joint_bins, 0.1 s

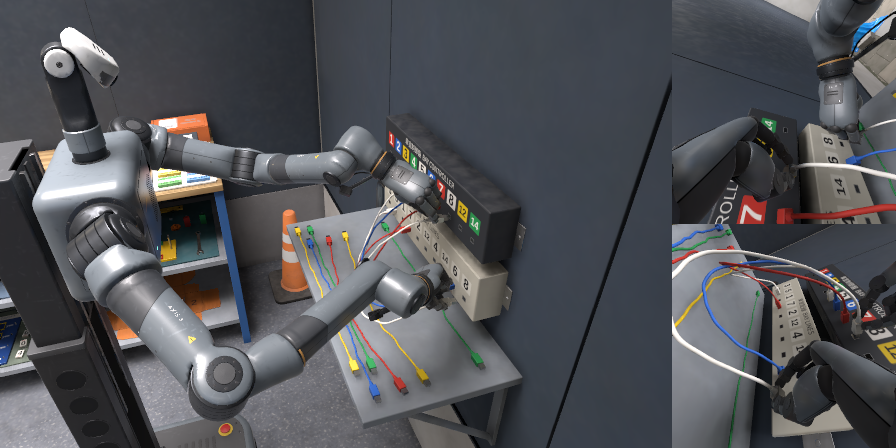R joints 31 56 -33 96 72 -33 -48, 701 -235 124, 59 -2 -80, 37 90 25, 2, tips 17 34 123, 25 60 125, 6 45 63, -14 43 56. L joints 65 13 -44 80 32 -55 -10, 709 -135 286, 59 1 -80, -34 91 -24, 1, tips 14 -34 123, 25 -59 125, 6 -45 63, -14 -42 56. Torso joints 705. Base. Camera 275 -961 870, 21 81 -55, 96 -28 -4

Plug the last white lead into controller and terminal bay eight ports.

136 128 125 120 142 123 110 1 128 128 128 128 128 128 128 128 128 128 128 128 126 125 128 128 119 127 138 0 128 128 128 128 128 128 128 128 128 128 128 128 128 128 128 128
